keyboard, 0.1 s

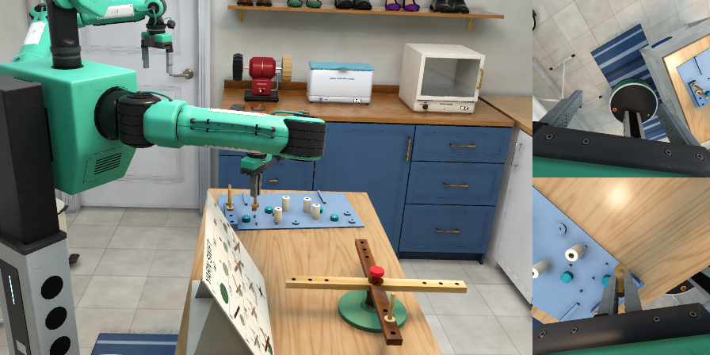R -9 677 1583, 0 100 1, -49 0 -87, 9. L -378 386 2015, 0 100 0, 80 0 -60, 110. Base. Camera 818, 1 37 93, 100 -4 0

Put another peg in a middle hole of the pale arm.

R> d17 r2 s16 e1 x9
